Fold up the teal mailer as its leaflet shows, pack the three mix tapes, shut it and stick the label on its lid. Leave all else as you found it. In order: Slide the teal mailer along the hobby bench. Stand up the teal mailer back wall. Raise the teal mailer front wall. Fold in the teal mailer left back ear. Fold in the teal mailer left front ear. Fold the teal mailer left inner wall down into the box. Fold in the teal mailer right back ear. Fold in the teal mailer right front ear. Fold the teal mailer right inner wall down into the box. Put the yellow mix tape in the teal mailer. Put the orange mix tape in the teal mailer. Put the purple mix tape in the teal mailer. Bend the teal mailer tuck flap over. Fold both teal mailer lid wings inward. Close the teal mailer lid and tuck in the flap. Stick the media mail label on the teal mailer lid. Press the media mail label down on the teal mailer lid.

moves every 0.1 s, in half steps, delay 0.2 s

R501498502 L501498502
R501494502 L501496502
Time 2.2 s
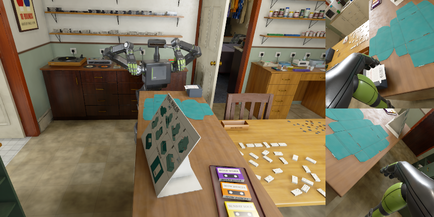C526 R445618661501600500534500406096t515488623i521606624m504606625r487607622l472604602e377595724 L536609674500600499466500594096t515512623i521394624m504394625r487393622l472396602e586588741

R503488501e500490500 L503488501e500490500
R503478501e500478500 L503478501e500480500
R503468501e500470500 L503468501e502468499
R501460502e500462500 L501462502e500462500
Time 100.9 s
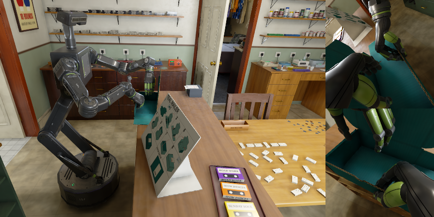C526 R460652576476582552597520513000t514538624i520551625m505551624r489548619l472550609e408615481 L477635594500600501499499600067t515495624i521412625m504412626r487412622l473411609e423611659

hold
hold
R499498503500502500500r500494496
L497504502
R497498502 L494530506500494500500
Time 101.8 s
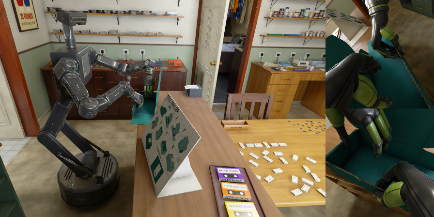C526 R459652577478582553597521509000t514538624i520551625m505551624r488549619l472550609e408616482 L477644596500600501496499600067t515495624i521412625m504412626r487412622l473411609e420617661

Rt500499500i501501500m500501500r500501500l500501500 L497556506499494498500
Rt500497500i502503500m500503500r500503500l500504500 L500548504499496498500
R498492501499500498500t500500499i501500500m500501500r500501500l500501500 L501540502
R496460500498498489500t500499500i500502500m500502500r500502500l500503500 L499524503
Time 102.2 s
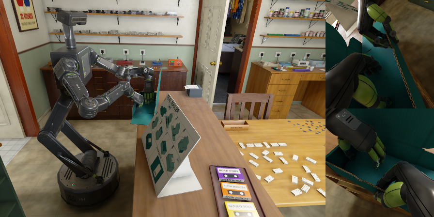C526 R459652577478582553597521509001t514536624i520552625m505552624r488550619l472551609e408616482 L476658597500600501490499599067t515495624i521412625m504412626r487412622l473411609e416623662

R495426496496496481500t500495500i500508500m500507501r500507501l500507500 Lm500497501
R497418488495494480500t500482501i500522499m500520501r500519502l500524500 Li500498500
R498430478495492480500t501495500i500510500m500507501r500509502l500509500 Lt500499500
R503456454492482482500t501489500i500513500m500513500r500515501l501515499 Lm499496501
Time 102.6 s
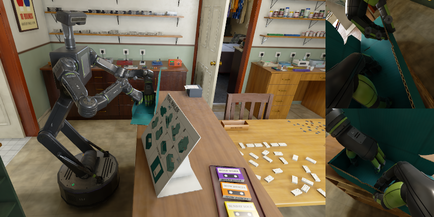C526 R458642576485584551599512510011t514533624i520558625m505558624r488555619l472557609e408612480 L477659597501600500489501599067t515495624i521413625m504414625r487412622l473411609e416623662

R505482430486472485500t501497500i501502500m500504500r500507501l501506499
R510496418485470486500t500484500i501514500m500517500r500514501l500518500 L498522504m499496501
R511498417483470487500t500496500i500503500m500504500r500505500l500509501
R511496419482470485500t500487500i500512500m500513500r500514500l500511499 Li499498501m499495502
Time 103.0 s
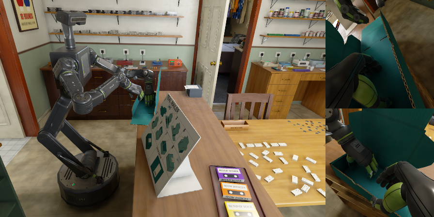C526 R459635564489590542597500525036t515521624i521573625m504572625r488572622l473575609e401603470 L477659597501600500490501599067t515495624i521413625m505413625r487412622l473411609e416623661

R511494419482468485500t500496500i500503500m500503500r500506500l500501499
R513494420483468487500t500485500i500514500m500515500r500515500l500510497 Lm498494502
R513494420485470486500t500495500i500504500m500504500r500504500l500503500 Li499497500m498494501
R513494420485470486500t500486500i500514500m500514500r500514500l500512496 Lt500499501
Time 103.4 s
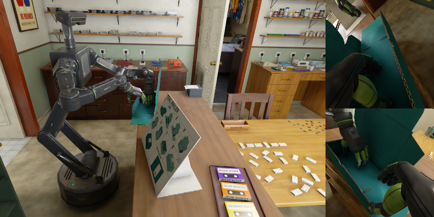C526 R461634545491595528588495546059t515510625i521583626m504584625r488584622l472586609e392596463 L477659597501600499490501599067t515495624i521413626m504413625r487412622l473411609e416623662

R513496427483470487500t500484498i500514499m500517500r500517500l500513494
R509498455489480493500 Lm499494501
R504498486i500507498 Lt500499500
Lt500497500i500499500m500499501
